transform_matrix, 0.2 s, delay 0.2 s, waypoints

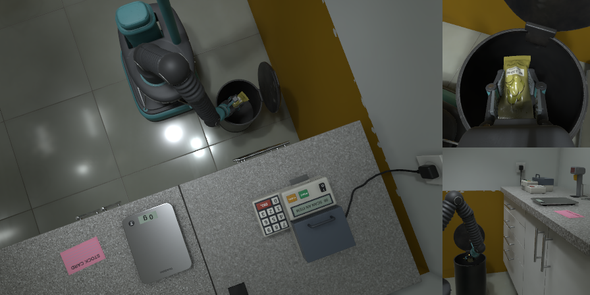R 366 354 352, -29 71 -64, 93 37 0, 42. Camera 634 150 1733, -5 3 -100, 34 94 1
matrix: -0.239 0.927 -0.287 0.366 0.593 0.374 0.713 0.354 0.769 0.000 -0.640 0.352; gripper: 0.042

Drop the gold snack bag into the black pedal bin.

matrix: -0.235 0.933 -0.273 0.366 0.599 0.360 0.715 0.354 0.766 0.005 -0.643 0.351; gripper: 0.068
